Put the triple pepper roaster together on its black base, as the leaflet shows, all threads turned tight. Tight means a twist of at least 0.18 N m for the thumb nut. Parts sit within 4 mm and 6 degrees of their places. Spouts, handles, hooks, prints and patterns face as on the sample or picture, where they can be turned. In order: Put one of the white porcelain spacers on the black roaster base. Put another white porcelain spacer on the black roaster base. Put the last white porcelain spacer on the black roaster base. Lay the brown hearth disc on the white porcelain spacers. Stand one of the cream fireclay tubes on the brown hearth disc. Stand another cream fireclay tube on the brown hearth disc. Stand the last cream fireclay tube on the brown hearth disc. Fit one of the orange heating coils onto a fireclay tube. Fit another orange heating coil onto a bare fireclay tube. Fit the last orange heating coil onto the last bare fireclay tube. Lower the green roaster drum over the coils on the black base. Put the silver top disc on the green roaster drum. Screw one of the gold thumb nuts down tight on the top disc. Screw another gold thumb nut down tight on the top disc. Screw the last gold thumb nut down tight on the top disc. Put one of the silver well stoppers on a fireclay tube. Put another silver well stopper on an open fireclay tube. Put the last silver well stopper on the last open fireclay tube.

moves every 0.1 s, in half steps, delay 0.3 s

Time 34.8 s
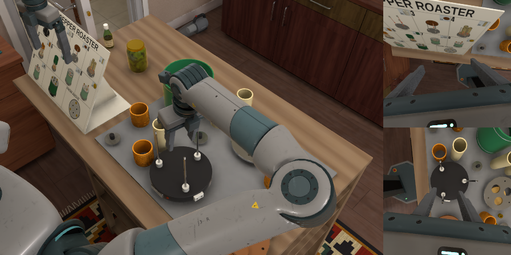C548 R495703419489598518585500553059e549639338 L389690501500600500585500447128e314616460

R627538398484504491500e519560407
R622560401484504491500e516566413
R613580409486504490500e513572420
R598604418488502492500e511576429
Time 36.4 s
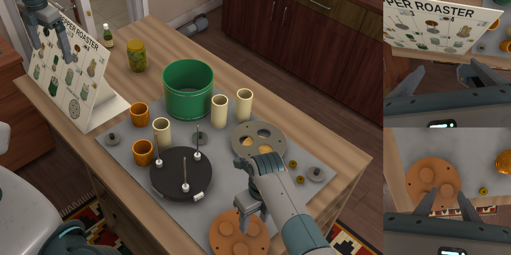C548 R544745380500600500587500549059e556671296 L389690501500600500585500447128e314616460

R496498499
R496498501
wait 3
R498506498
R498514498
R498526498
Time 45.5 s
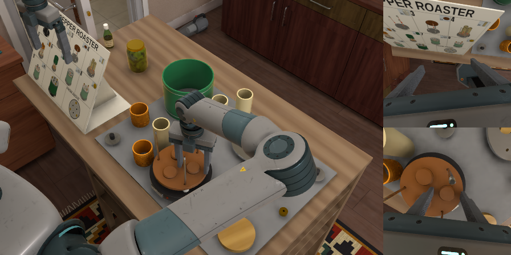C548 R502742427501600500595499470074e546647360 L389690501500600500585500447128e314616460

R475362531500502500500e463434509
R459368551e450436534
R446382569500504500500e438442559
R432404589500506500500e426454581
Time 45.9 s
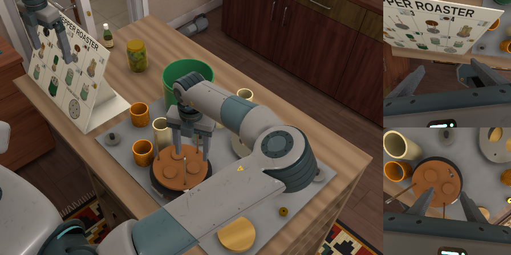C548 R500724429501600500595499470074e544640358 L389690501500600500585500447128e314616460

R423428598500508502500e419466595
R423462598500508502500
R428492591500508502500
R441532574502506500500
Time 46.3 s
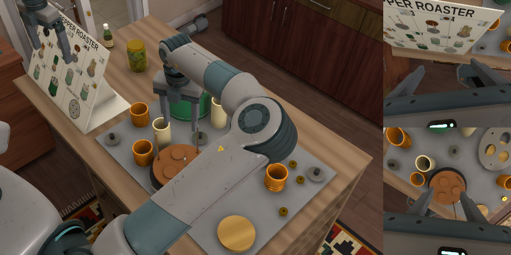C548 R491705442501600500594499467074e534629366 L389690501500600500585500447128e314616460

R453564560502506500500
R469592541
R481606526
R490594512
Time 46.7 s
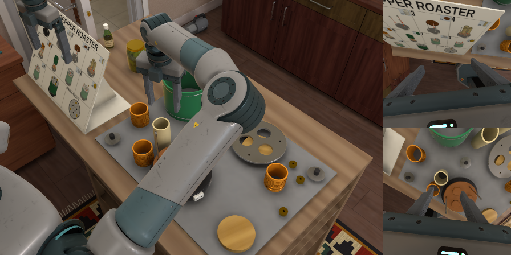C548 R479705457500600499593500463074e521627382 L389690501500600500585500447128e314616460

R495568505
R498536498
hold
hold
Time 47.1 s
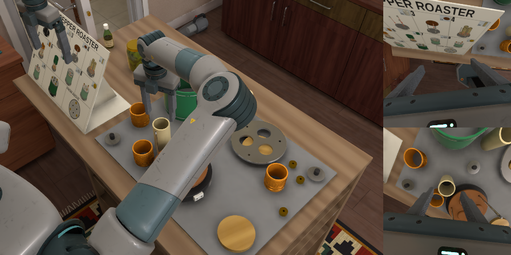C548 R475720462500600500592500462074e519635391 L389690501500600500585500447128e314616460

hold
hold
R502514498
R502530500e498514513
R502552498
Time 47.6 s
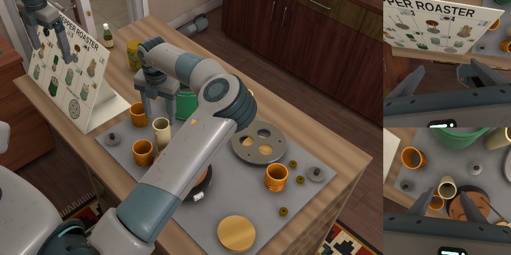C548 R475725462500600500592500462074e520638392 L389690501500600500585500447128e314616460

R502562498
R499556496
R500540498
hold
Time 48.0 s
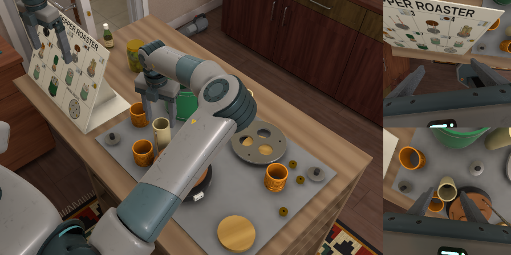C548 R475729462500600500592500462074e520639393 L389690501500600500585500447128e314616460

R501508496
hold
hold
hold
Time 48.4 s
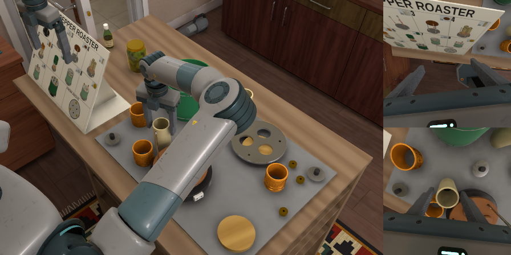C548 R475738462500600500592500462074e520643395 L389690501500600500585500447128e314616460

R500498498500500500477
hold
hold
hold
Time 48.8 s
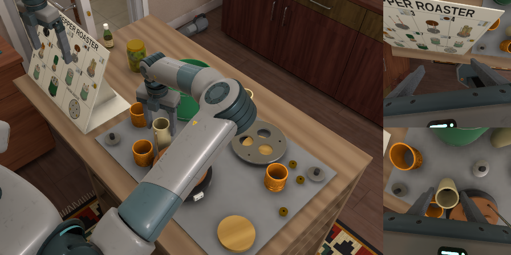C548 R475738462500600500592500462074e520644395 L389690501500600500585500447128e314616460

R502494498
R502482498
R502464498
R503430493
R508400486
R515388473500502500500
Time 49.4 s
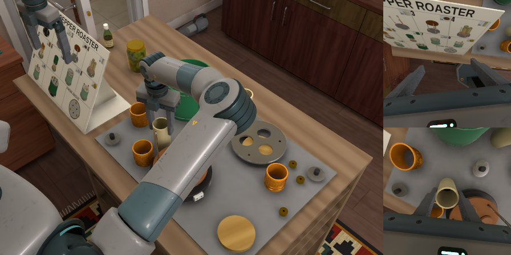C548 R475738462500600500592500462056e520643395 L389690501500600500585500447128e314616460

R523396459500504500500
R535424440500506500500e526456436
R546452424500508500500
R553480414500510500500
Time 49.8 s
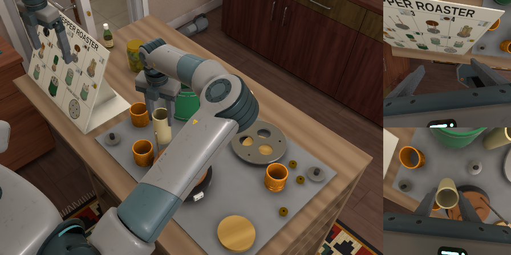C548 R476723461500600500592500462056e521637390 L389690501500600500585500447128e314616460

R553498414500510500500
R540512433
R526520454498504500500
R512516477
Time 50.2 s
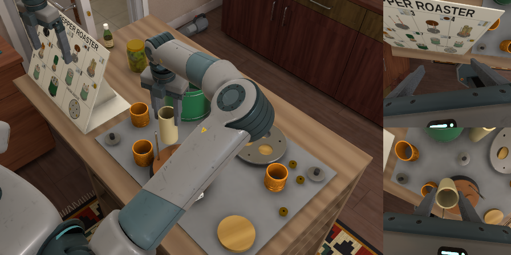C548 R483714450500600501591500458056e527630377 L389690501500600500585500447128e314616460

R504508489
hold
hold
hold
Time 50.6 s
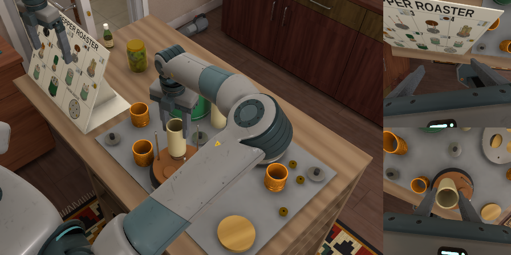C548 R489716441500600500589500455056e533631370 L389690501500600500585500447128e314616460

hold
R502500498
R502506498
R502512498
R500518498
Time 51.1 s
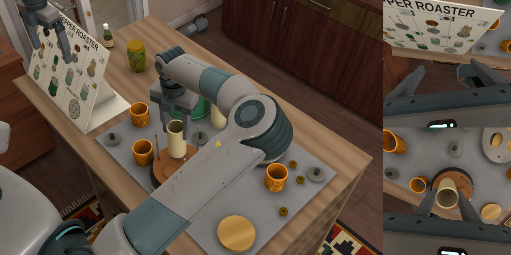C548 R489717440500600500589500455056e533631370 L389690501500600500585500447128e314616460

R500518498
R500518498
hold
R499504496
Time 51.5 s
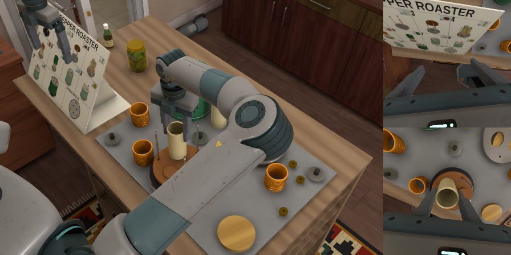C548 R489720440500600500589500454056e533632370 L389690501500600500585500447128e314616460

hold
hold
hold
R502498498500500500517
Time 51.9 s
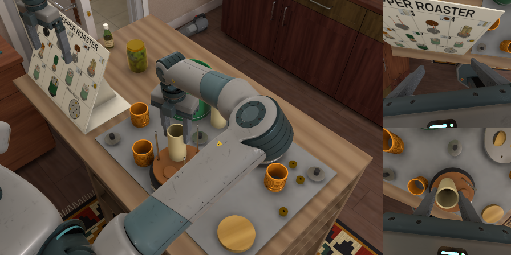C548 R489722441500600500589500455056e534633371 L389690501500600500585500447128e314616460

hold
hold
R499500496
R499498496
R499486496
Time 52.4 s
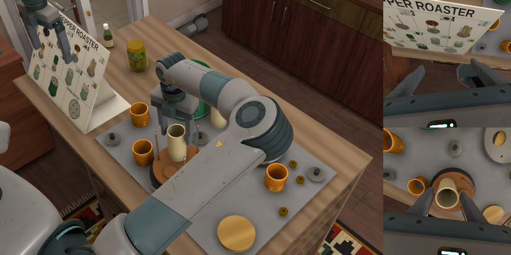C548 R489722440500600500589500455073e534633371 L389690501500600500585500447128e314616460

R502468498
R505438503e490474490
R508414511502498500500e486466489
R517406523502494500500e483470497
R528416537500488500500e483484509
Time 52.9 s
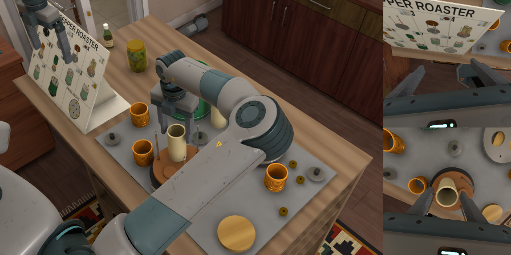C548 R489719440500600500589500455073e534633370 L389690501500600500585500447128e314616460

R541440555500482500500
R555466573500476500500
R566498589500468500500
R574524600500460500500
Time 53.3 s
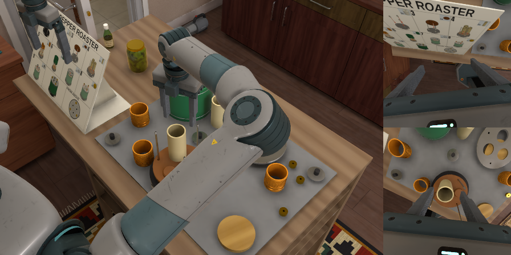C548 R493704445500600500591500459073e531627369 L389690501500600500585500447128e314616460

R577546603500458500500
R577558603502456498500
R575566602502458498500
R574568600502460498500
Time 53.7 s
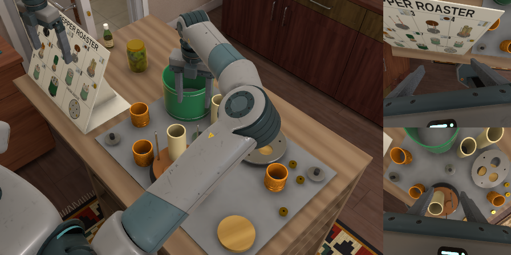C548 R504704461499600500597501477073e529633378 L389690501500600500585500447128e314616460

R569568593502466498500
R561566582502472500500
R546556558504482497500
R529542535504488497500
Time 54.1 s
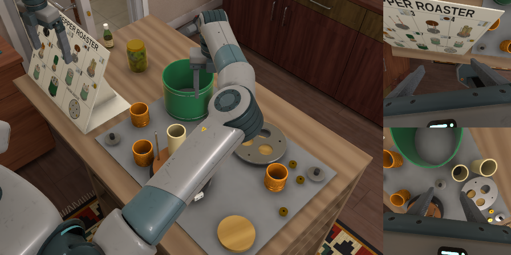C548 R517715479499600499600501502073e524646392 L389690501500600500585500447128e314616460

R515522515
hold
hold
R500500498
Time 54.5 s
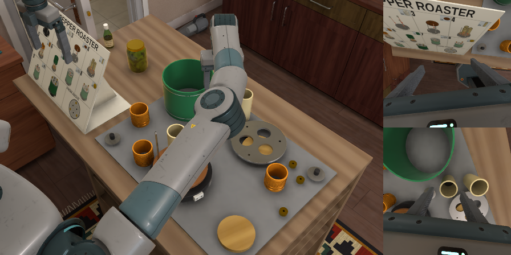C548 R524724489499600499599501513073e517658404 L389690501500600500585500447128e314616460

hold
hold
R501514496
R501532496
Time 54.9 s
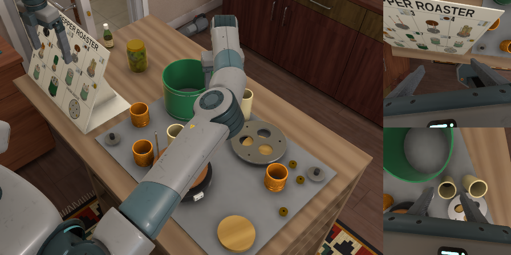C548 R524725490500600500599500513073e517659404 L389690501500600500585500447128e314616460

R501554496
R500564498
R499556496
R499542496
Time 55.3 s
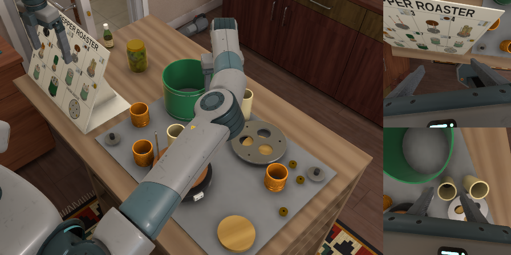C548 R524727490500600500599500513073e517660404 L389690501500600500585500447128e314616460

R501522496e494512509
hold
hold
hold
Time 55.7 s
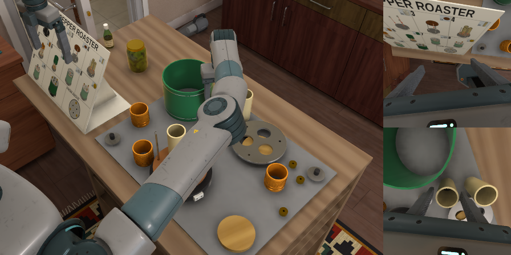C548 R524738490500600500599500513073e518665404 L389690501500600500585500447128e314616460

hold
R501498496500500500478
hold
hold
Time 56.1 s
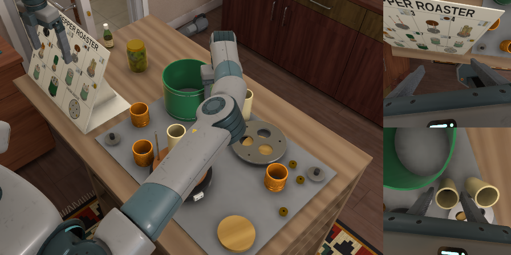C548 R524738490500600500599500513073e518665405 L389690501500600500585500447128e314616460

R499498496
R499490496
R499474496
R498444492
R495408487
R490384471500502500500
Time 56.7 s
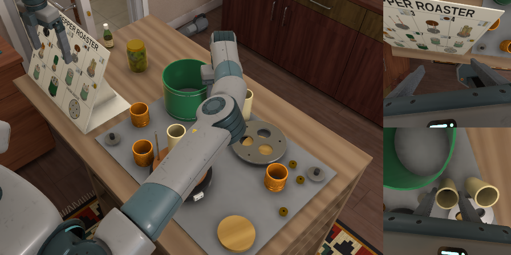C548 R524738490500600500599500513057e518665405 L389690501500600500585500447128e314616460

R484372450
R476376429500502502500
R468380410500502502500
R464386397500504502500
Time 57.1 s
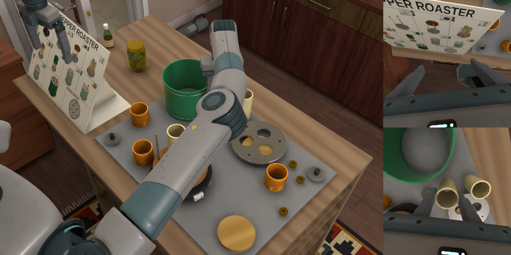C548 R524728489500600500599500513057e518657403 L389690501500600500585500447128e314616460

R461386391e534420414
R460388389498504500500e526424414
R460390388498504500500e520428415
R457400384498506502500e520438413
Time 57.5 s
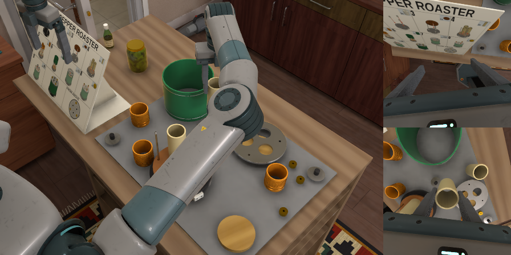C548 R520708478500600501599500512057e525643389 L389690501500600500585500447128e314616460

R456414378498506502500e519446409
R457438380
R460468388498504500500
R465508403498504500500
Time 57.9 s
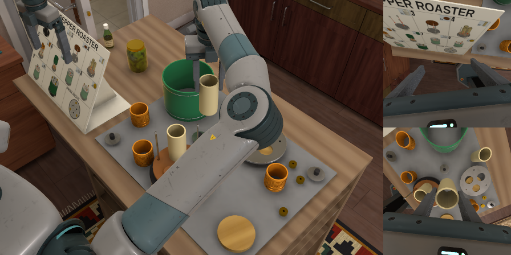C548 R512687457501600501600499509057e530629373 L389690501500600500585500447128e314616460

R472550416
R477590433
R482622450e539544478
R487638466e536552495
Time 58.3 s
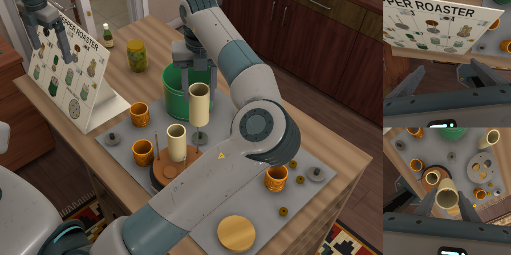C548 R505680438501600501600499506057e534624358 L389690501500600500585500447128e314616460

R492640479e532556506
R495620487e525552514
R497588493e517540513
R497552496
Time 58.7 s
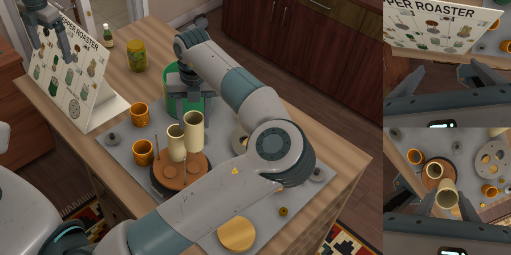C548 R502695429501600500600499506057e541630353 L389690501500600500585500447128e314616460

R497524496
hold
hold
hold
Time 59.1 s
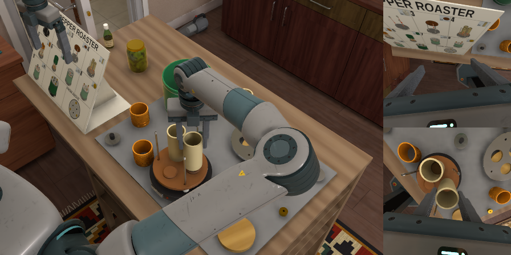C548 R501716427500600500600500506057e544637354 L389690501500600500585500447128e314616460

R502500498500502500500
R502506500
R500512498
R500516498
R500518498
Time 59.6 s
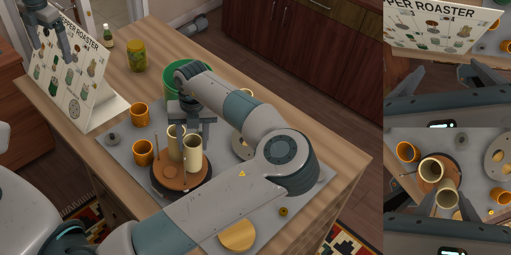C548 R501718427500600500600500505057e544638354 L389690501500600500585500447128e314616460

R500516498
R500510498
hold
hold
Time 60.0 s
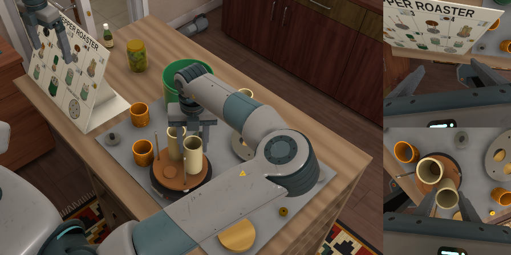C548 R501720427500600500600500505057e545639355 L389690501500600500585500447128e314616460

hold
R500498498500500500517
hold
hold
hold
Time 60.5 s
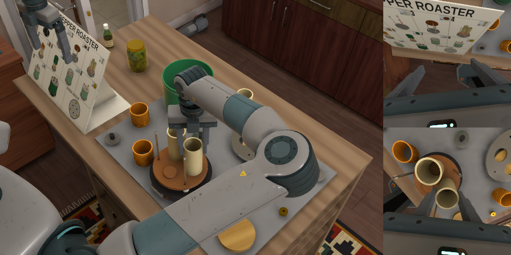C548 R501722427500600500600500505057e545640355 L389690501500600500585500447128e314616460

R499490496
R499476496
R502444502
R505410507
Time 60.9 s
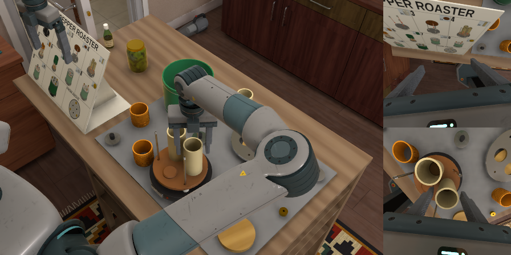C548 R501722427500600500600500505074e545640356 L389690501500600500585500447128e314616460

R514386522502504500500e477454496
R523382536504508499500e474454503
R538400558506512501500e473464517
R550428580508518500500
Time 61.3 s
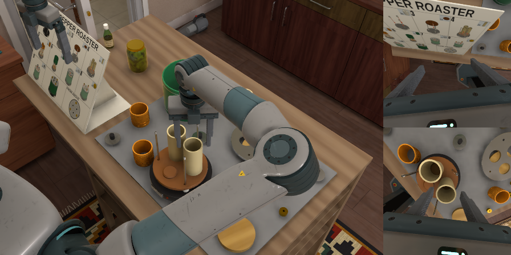C548 R502712428500600500600500505074e544637354 L389690501500600500585500447128e314616460

R564464600510524500500
R575496616514530497500
R581524625516534497500
R583546627517536495500
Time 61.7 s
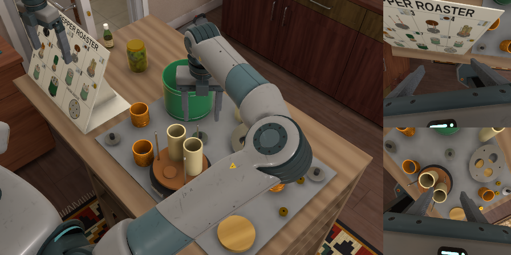C548 R509696439500600504600500497074e539630356 L389690501500600500585500447128e314616460

R583560625517538495500e479544581
R583568623517536493500e474548585
R582570621517536493500e471556591
R580574621515534493500e464566597
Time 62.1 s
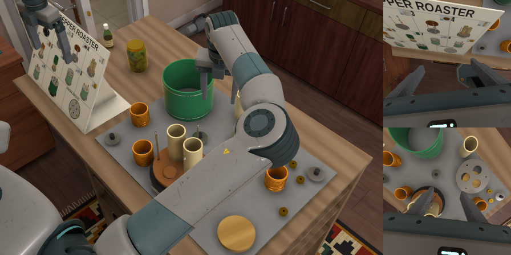C548 R522700461502599511597501477074e537635367 L389690501500600500585500447128e314616460

R577574615515530493500
R574576608513526491500
R562568588511520492500
R543554563507514495500
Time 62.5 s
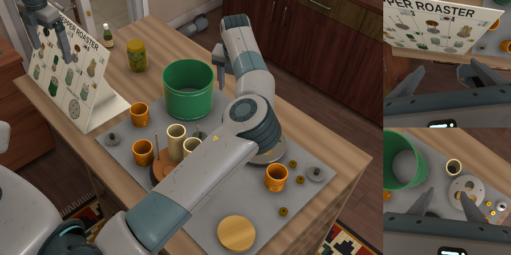C548 R536711482508598518590501457074e532643382 L389690501500600500585500447128e314616460

R525536536
hold
hold
hold
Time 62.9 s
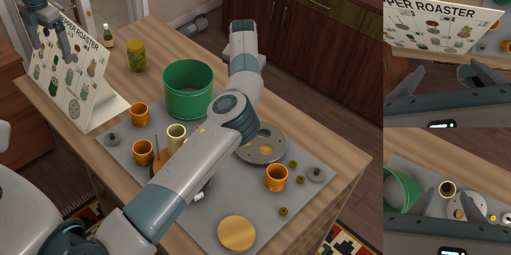C548 R545722496512597521585500448074e524655397 L389690501500600500585500447128e314616460

R501500496
hold
hold
hold
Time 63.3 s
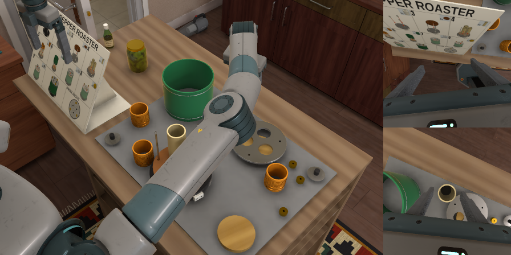C548 R547724498514597521585500447074e522658399 L389690501500600500585500447128e314616460

R501514496
R501530496502500500500
R501552496
R499562496
R500556498
R500542498
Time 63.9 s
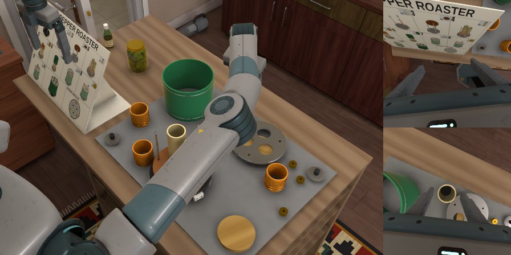C548 R547726498514597522584500446074e523659399 L389690501500600500585500447128e314616460

R499520496
hold
hold
hold
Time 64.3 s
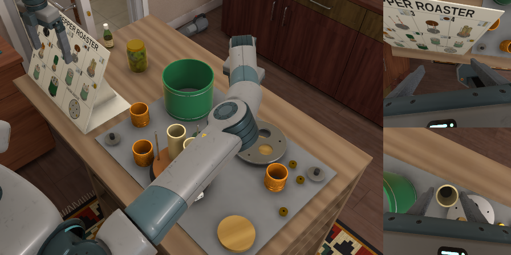C548 R547736498514596522584500446074e525663399 L389690501500600500585500447128e314616460

hold
R500498498500500500477
hold
hold
hold
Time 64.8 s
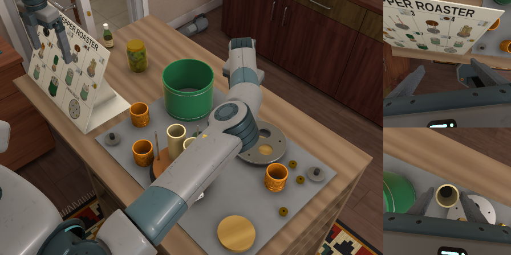C548 R547737498514596522584500446074e525664398 L389690501500600500585500447128e314616460

R499490496
R499476496
R499446494
R496412491
R489380484
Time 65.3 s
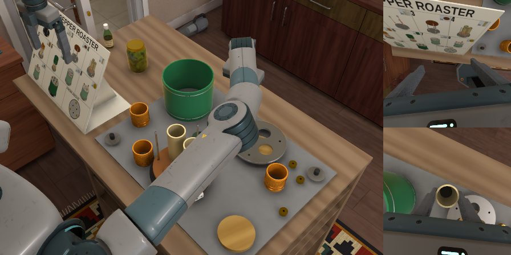C548 R547737498514597522584500446056e525664399 L389690501500600500585500447128e314616460

R481360475
R470356463500502500500
R462360448e496412460
R448370433500502500500
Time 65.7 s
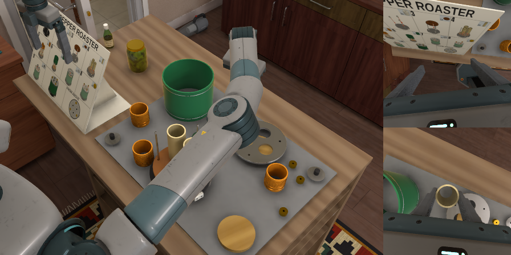C548 R547725497514597522585500447056e524657397 L389690501500600500585500447128e314616460

R436382421500502500500
R425398407
R417416398500504502500
R412432391
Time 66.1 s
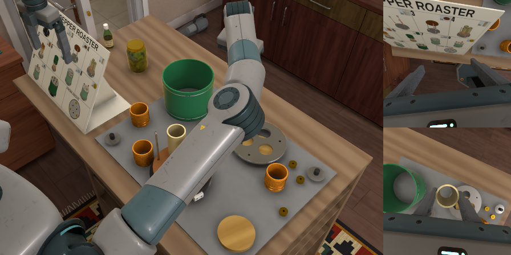C548 R540701490515596522584500446056e524642390 L389690501500600500585500447128e314616460

R409446387498504502500
R404458384498504500500e507444421
R402468382498504500500e503448422
R399476379498504502500e500452425
